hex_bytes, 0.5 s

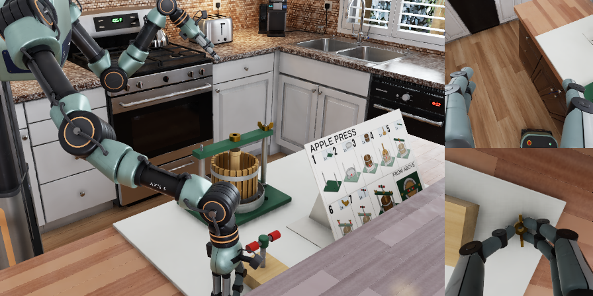R 23 715 775, 12 99 -7, -50 0 -86, 10, tips 0 -14 145, 12 14 146, -12 12 147. L -37 381 1674, 66 74 16, 20 3 -98, 126, tips 0 75 145, 12 -74 147, -12 -74 147. Base. Camera 746, 0 42 91, 100 0 0

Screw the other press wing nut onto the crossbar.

7DB7EB47B816805739FFF8007EE8088007FF7F28008128018008037FF800800800000800800800800800800800800800800800800
